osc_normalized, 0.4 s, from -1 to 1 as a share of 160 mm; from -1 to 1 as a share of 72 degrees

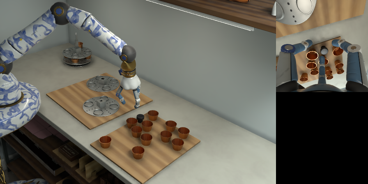R 495 -365 98, 14 -1 -99, 69 -72 10, 61, tips 0 -38 146, 34 19 146, -33 19 146. Base. Camera -442 -1292 917, 63 60 -50, 70 -71 4

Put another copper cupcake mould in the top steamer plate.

[-0.233, -0.474, -0.042, 0.017, -0.001, -0.017, 0.14, 0.000, 0.000, 0.000, 0.000, 0.000, 0.000, 0.000, 0.000, 0.000, 0.000, 0.002, 0.000]
